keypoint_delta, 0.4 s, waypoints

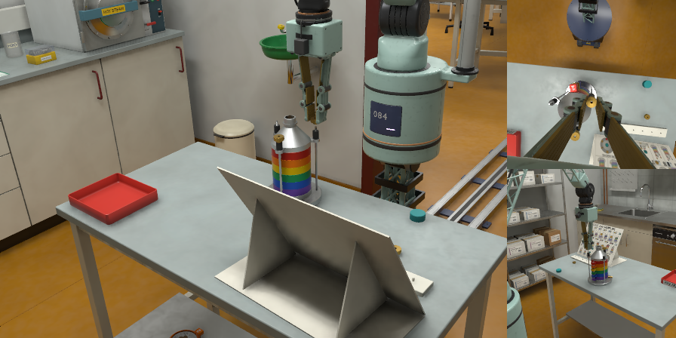R 132 501 1353, 0 100 0, 72 0 -69, 24. Base. Camera 756, -3 44 90, 100 6 0

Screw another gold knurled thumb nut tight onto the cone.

R500513500506500495494500506 B500500500
